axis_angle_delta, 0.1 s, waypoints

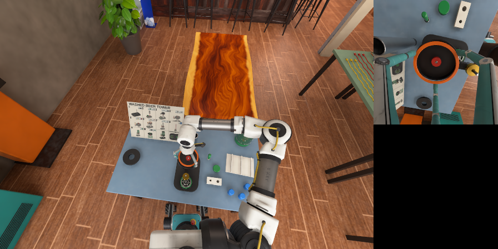R 440 -19 208, 3 -3 -100, -89 45 -4, 118, tips 0 -66 199, 57 33 200, -56 32 200. Base. Camera 111 -6 1113, 53 -1 -85, -2 -100 0

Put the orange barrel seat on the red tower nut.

position: 0.0 -0.1 -0.9; rotation: -0.54 -0.84 -0.04 0.1; gripper: 10.4; thumb: 0.0 0.7 0.0; index: -0.8 -0.6 0.1; middle: 0.9 -0.5 0.0
base: 0.0 0.0 0.0
